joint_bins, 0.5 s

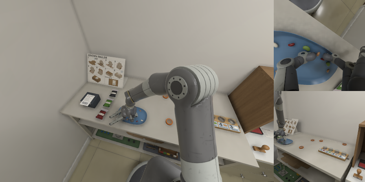R joints -38 35 22 111 -13 39 -84, 310 454 12, -13 14 -98, -65 73 19, 19, tips 0 -22 158, 30 125 156, 0 20 160, -30 122 159. Torso joints 695. Base. Camera 10 195 764, 60 33 -73, 48 -88 0

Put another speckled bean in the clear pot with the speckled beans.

128 129 128 128 128 127 128 16 128 133 128 128 128 128 128 124 128 128 128 129 128 128 128 128
